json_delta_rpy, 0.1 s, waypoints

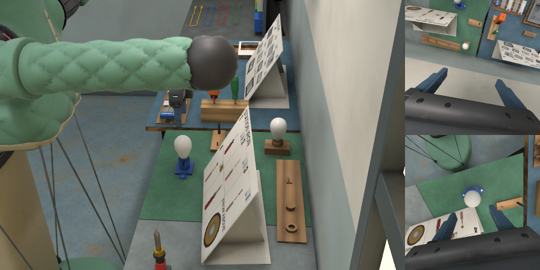R 474 163 219, 0 0 -100, 3 100 0, 74. L 822 362 639, 0 0 -100, 0 100 0, 110. Camera 718 -1155 1037, -11 82 -56, 99 10 -4

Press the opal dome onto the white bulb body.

{"done": true}
